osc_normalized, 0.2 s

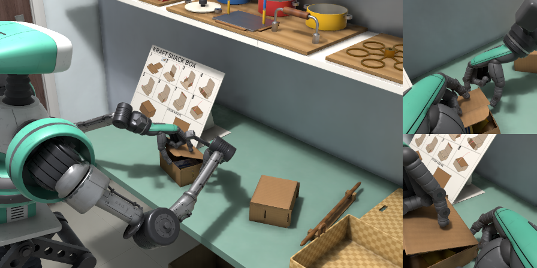R 588 -61 56, -12 42 -90, 79 59 17, 35, tips 15 12 124, 16 80 125, 6 43 74, -10 41 66, -21 39 60. L 512 -26 102, 22 -39 -89, -96 6 -26, 43, tips 15 -8 125, 14 -88 125, 7 -43 74, -10 -40 66, -21 -39 59. Base. Camera -253 -1244 984, 50 71 -49, 82 -57 0

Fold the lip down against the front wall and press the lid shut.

[0.000, 0.000, 0.000, 0.000, 0.000, 0.000, 0.27, 0.000, 0.000, 0.000, -0.006, 0.013, 0.000, 0.000, 0.000, 0.000, 0.000, 0.000, 0.000, 0.000, 0.000, 0.000, -0.015, 0.002, 0.004, 0.007, 0.101, 0.000, 0.11, 0.000, -0.006, 0.001, 0.004, 0.021, 0.001, 0.000, 0.000, 0.000, 0.000, 0.000, 0.000, 0.000, 0.000, 0.000, 0.000, 0.000, 0.000]
